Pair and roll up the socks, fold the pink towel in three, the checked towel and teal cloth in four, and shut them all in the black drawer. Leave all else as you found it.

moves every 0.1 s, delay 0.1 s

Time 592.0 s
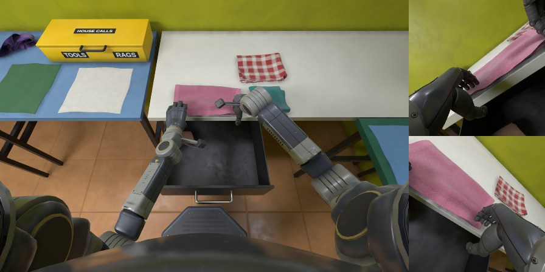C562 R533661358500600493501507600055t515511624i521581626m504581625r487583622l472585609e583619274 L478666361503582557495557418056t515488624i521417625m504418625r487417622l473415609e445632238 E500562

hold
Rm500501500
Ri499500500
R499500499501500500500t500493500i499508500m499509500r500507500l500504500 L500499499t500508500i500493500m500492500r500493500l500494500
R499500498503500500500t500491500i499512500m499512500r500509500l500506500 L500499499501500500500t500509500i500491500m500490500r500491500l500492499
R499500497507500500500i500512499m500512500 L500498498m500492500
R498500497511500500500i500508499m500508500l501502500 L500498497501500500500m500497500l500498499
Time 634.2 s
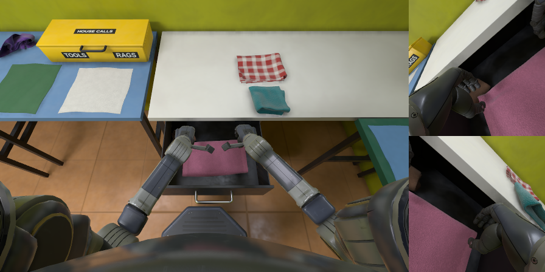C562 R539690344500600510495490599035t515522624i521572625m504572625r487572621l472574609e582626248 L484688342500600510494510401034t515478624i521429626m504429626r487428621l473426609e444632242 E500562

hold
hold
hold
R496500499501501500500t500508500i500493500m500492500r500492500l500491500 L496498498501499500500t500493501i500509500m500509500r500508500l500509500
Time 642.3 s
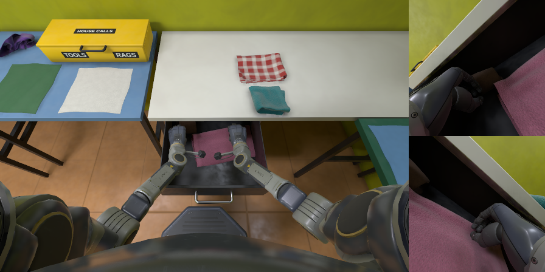C562 R532703362497585553495447585006t515536624i521558625m504558625r487558622l472558609e571628262 L473703360497588548506548412008t515465624i521442626m504442625r487441621l472439609e443632254 E500562

R500500510506500501500t500497500 L500500510505500500500
R500499510506500501500 L500499510504500500500
R499499507504500500500 L500499507503500500500
R500499505503500500500t500498501 L500499505
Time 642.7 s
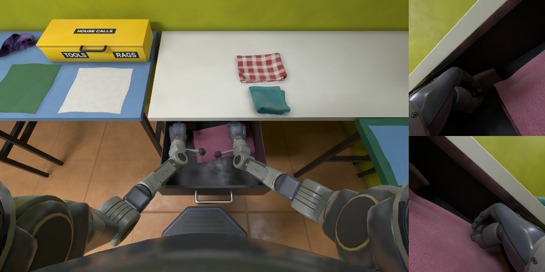C562 R532703367496580559495441580008t515535624i521558625m504558625r487559622l472561609e570626268 L473703364497585553506553415008t515465624i521442626m504442625r487441621l472439609e443631258 E500562

R500500502 L499499502501500500500
hold
hold
hold
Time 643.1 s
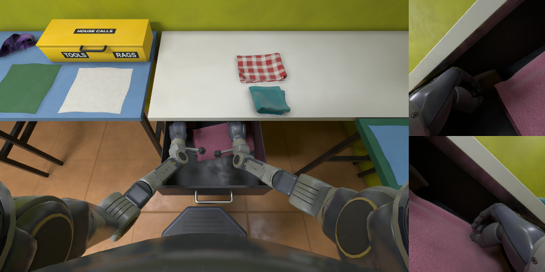C562 R532703368496579561495439579008t515535624i521558625m504558625r487559622l472561609e569626271 L473703366497584554506555416008t515465624i521442626m504442625r487441621l472439609e443631260 E500562

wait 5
R500495496499500500500 L500497495499500500500
R501490491498500500500 L500494490498500500500
R501486484495500499500 L500490485496500500500
R501483480493500499500t500501500 L501488482495500500500
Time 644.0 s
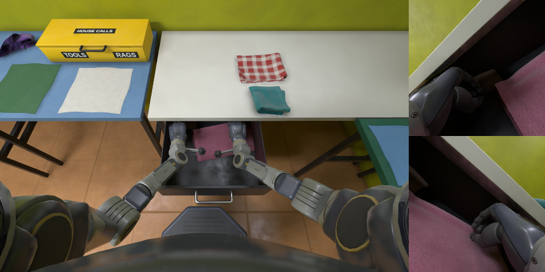C562 R533701365497581559495441581009t515534625i521558625m504558625r487559622l472561609e572628261 L473701363497585552505552415008t515465624i521442626m504442625r487441621l472439609e443632253 E500562

R501484478492500500500e499507458 L500488483495500500500
R502488478492500500500e499503466 L500490485495500500500
R502490479493500499500e503500474 L500492487494500499500
R503489478492500499500e513496482 L500492487494500499500
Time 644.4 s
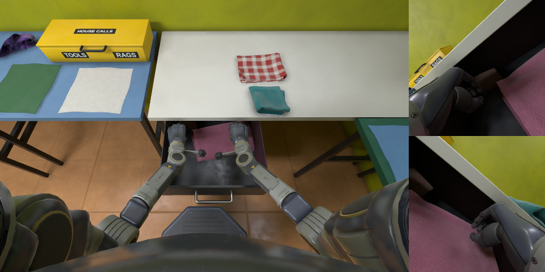C562 R533695357497587550495450586008t515535625i521558625m504558625r487559622l472561609e571630249 L473697357497589546506546412008t515465624i521442626m504442625r487441621l472439609e444632246 E500562

R504487475490500499500e526492491 L501492487494500500500
R504484476490500499500 L502493489494500500500
R506482480492500499500 L503495491495501500500
R508477484494500499500 L504496493497502500500
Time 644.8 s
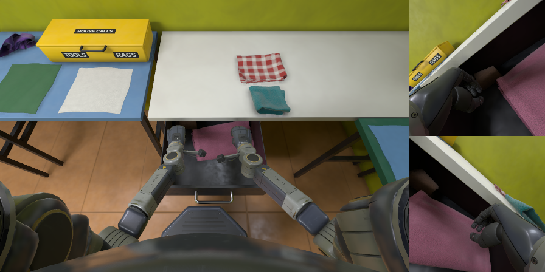C562 R534688346498593537495463593008t515535625i521558625m504558625r487559622l472561609e584625244 L474694351498593537506537407008t515465624i521442626m504442625r487441621l472439609e445632240 E500562

R510473487495500499500 L506497494497502500500
R511470489495500500500 L507498495497502500500
R511469492495500500500 L508498496497501500500
R509470495497499500500 L508498497498501500500
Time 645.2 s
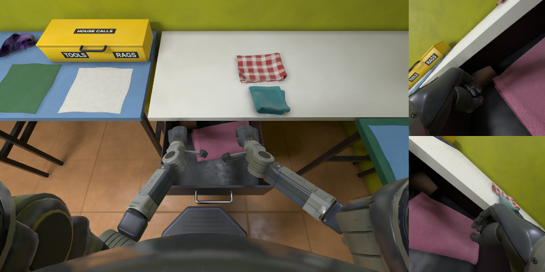C562 R538678341498595531494469595008t515535625i521558625m504558625r487559622l472561609e594619245 L476693349499594533504533406008t515465624i521442626m504442625r487441621l472439609e445632239 E500562

R508470498498499500500 L507499498499501500500
R509470499499499500500e514488501 L507500498499501500500
R509470500e512488500 L508500498499502500500
R509470500500499500500e514486502 L508499498
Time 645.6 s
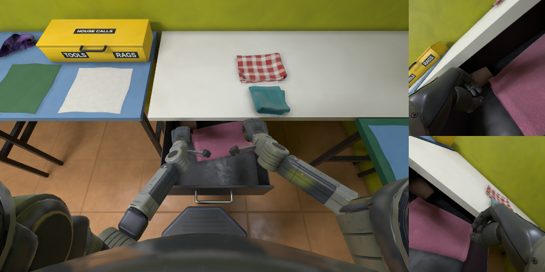C562 R542663340498596527493472596008t515535625i521558625m504558625r487559622l472561609e604611247 L480693348499595530502530405008t515465624i521442626m504442625r487441621l472439609e444632240 E500562

R509470499e515484504 L508499498
R508473499500499500500 L508500498499501500500
R506476499 L507500499
R504482500500499499500 L505499499
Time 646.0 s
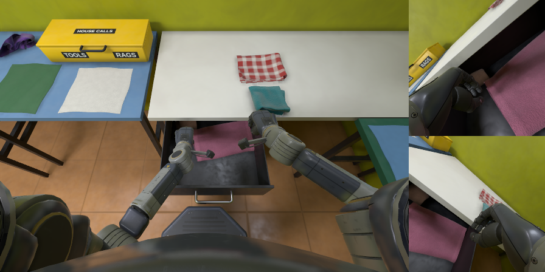C562 R546651340497596527491473596008t515535625i521558625m504558625r487559622l472561609e610604248 L484693347499596529500529404008t515465624i521442626m504442625r487441621l472439609e444632242 E500562

R502488500 L503499499500501499500
R501494499 L502499500
hold
hold
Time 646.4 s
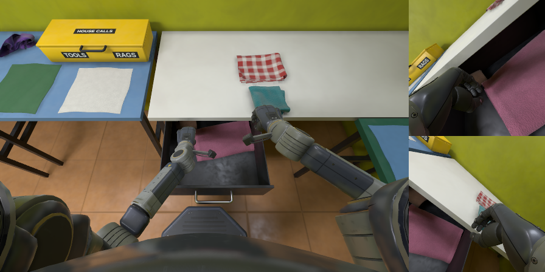C562 R547647340498596527491473596008t515535625i521558625m504558625r487559622l472561609e611602249 L485692347500596529500529404008t515465624i521442626m504442625r487441621l472439609e444632242 E500562

hold
L503500499
L507500499
L511500499499501500500
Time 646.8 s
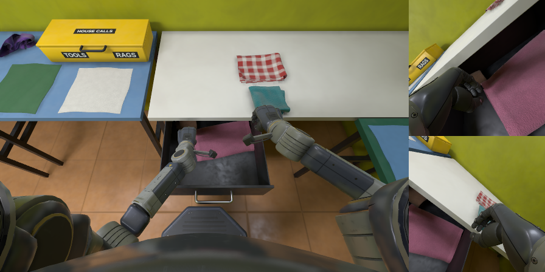C562 R547647340498596527491473596008t515535625i521558625m504558625r487559622l472561609e611602249 L487693347501596529500529404008t515465624i521442626m504442625r487441621l472439609e443632243 E500562

L514501499498501500500
L515502499498501500500
L514503499498501500500
L514504499498502500500
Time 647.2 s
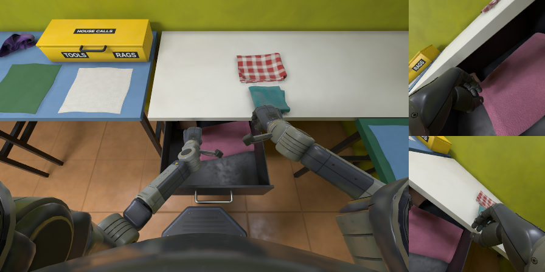C562 R547647340498596527491473596008t515535625i521558625m504558625r487559622l472561609e611602249 L493694347501596526498526404008t515465624i521442626m504442625r487441621l472439609e443632249 E500562

L513505499498502500500
L513506499498501500500
L512507500497500500500
L508510500497500500500
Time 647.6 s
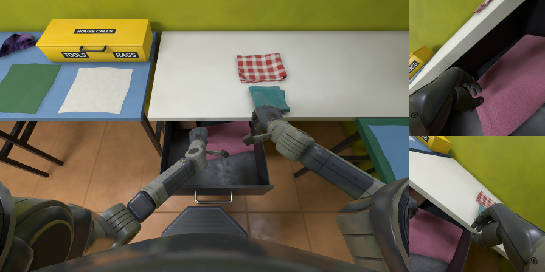C562 R547647340498596527491473596008t515535625i521558625m504558625r487559622l472561609e611602249 L499697347501597523496523403008t515465624i521442626m504442625r487441621l472439609e444632255 E500562

L503512500
L500512500
R499499499 L500511499
L500508499
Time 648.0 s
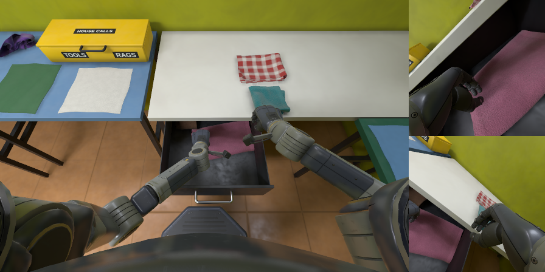C562 R547647340498596527491473596008t515535625i521558625m504558625r487559622l472561609e611602249 L500702347501598521496521402008t515465624i521442626m504442625r487441621l472439609e445631258 E500562

L499506499
L499503499
hold
hold
L499500501
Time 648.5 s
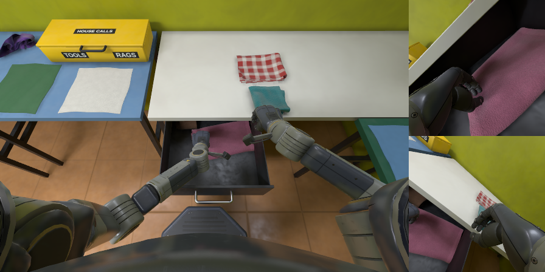C562 R547647340498596527491473596008t515535625i521558625m504558625r487559622l472561609e611602249 L500704347501598521496521402007t515464624i521442626m504442625r487441621l472439609e445631259 E500562

L499500502501501500500
L498500504502502500500
L497500506503503500500
L497500507503503499500
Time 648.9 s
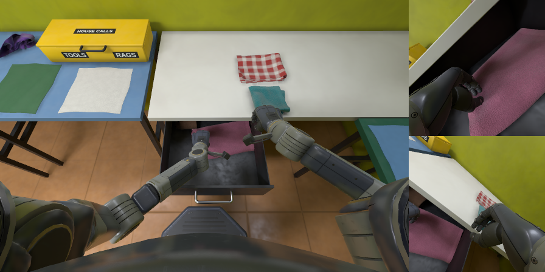C562 R547647340498596527491473596008t515535625i521558625m504558625r487559622l472561609e611602249 L500704348501597523494523403007t515465624i521442626m504442625r487441621l472439609e445631260 E500562

L498500507503503499500t501501501
L498500508503503500500
L497500507503503500500
L497500506503503500500
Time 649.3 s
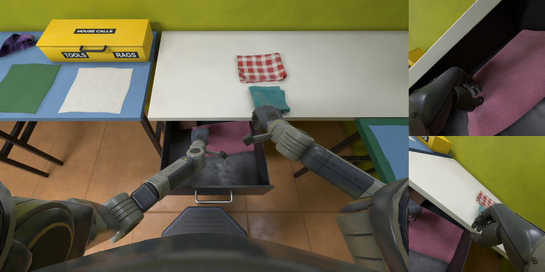C562 R547647340498596527491473596008t515535625i521558625m504558625r487559622l472561609e611602249 L499704352503596527490527404008t515465625i521442626m504442625r487441621l472439609e445631260 E500562

L498500505503502499500
L498500504502502499500t500501500
L499500503
L499500501501500500500
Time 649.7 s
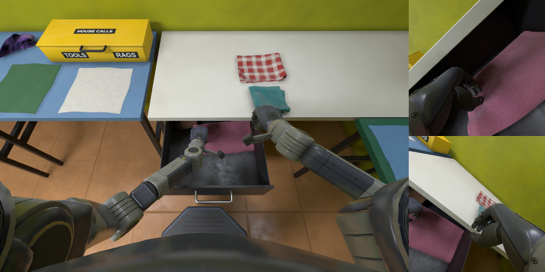C562 R547647340498596527491473596008t515535625i521558625m504558625r487559622l472561609e611602249 L499704354505595530486530406007t516464625i521442626m504442625r487441621l472439609e444631261 E500562

Lt499501500
L499500499
hold
Lt499501500
L499496498
